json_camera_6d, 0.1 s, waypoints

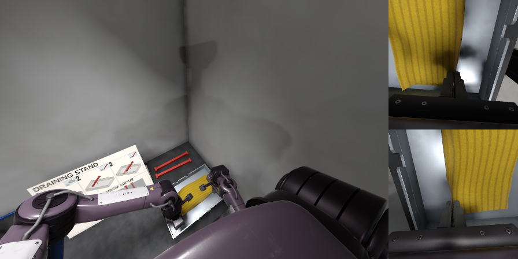R 115 348 742, 0 71 71, -56 -59 58, 3. L -89 443 646, -1 71 71, 55 59 -59, 3. Base. Camera 1644, 0 -70 -71
{"right": {"position": [0.115, 0.348, 0.742], "rotation": [-0.831, 0.392, -0.394, -0.556, -0.591, 0.585], "gripper": 0.003}, "left": {"position": [-0.089, 0.443, 0.646], "rotation": [0.835, -0.384, 0.393, 0.550, 0.591, -0.590], "gripper": 0.003}, "base": [0.000, 0.000, 0.000]}

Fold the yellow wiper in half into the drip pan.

{"right": {"position": [0.119, 0.353, 0.737], "rotation": [-0.832, 0.392, -0.394, -0.555, -0.590, 0.586], "gripper": 0.005}, "left": {"position": [-0.085, 0.449, 0.642], "rotation": [0.835, -0.386, 0.391, 0.550, 0.594, -0.588], "gripper": 0.004}, "base": [0.000, 0.001, 0.000]}
